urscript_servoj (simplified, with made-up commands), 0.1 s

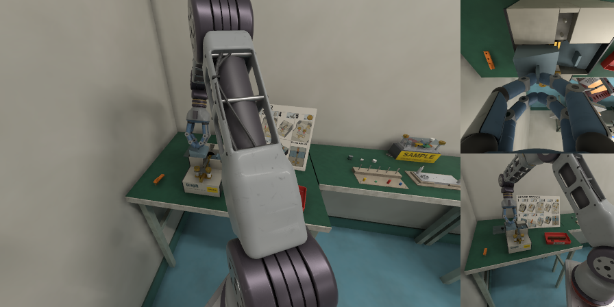R joints 34 41 82 12 81 111, 767 -261 980, -21 39 -90, -86 -51 -2, 0, tips 18 -7 146, 18 9 146, -18 5 145, -18 -5 146. Torso joints 403. Base. Head -50 37. Camera 270 123 1388, 51 -62 -60, -77 -64 0
servoj([0.5912, 0.7134, 1.4357, 0.2099, 1.4100, 1.9384])
rq_move(255)
set_thumb([0.018, -0.007, 0.146])
set_index([0.018, 0.009, 0.146])
set_middle([-0.018, 0.005, 0.145])
set_ring([-0.018, -0.005, 0.146])
set_torso([0.403])
set_base([0.000, 0.000, 0.0000])
set_head([-0.8805, 0.6417])

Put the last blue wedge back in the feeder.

servoj([0.5959, 0.7126, 1.4521, 0.2234, 1.3876, 1.9206])
set_thumb([0.018, 0.010, 0.138])
set_index([0.019, -0.016, 0.132])
set_middle([-0.018, -0.016, 0.133])
set_ring([-0.018, 0.018, 0.133])
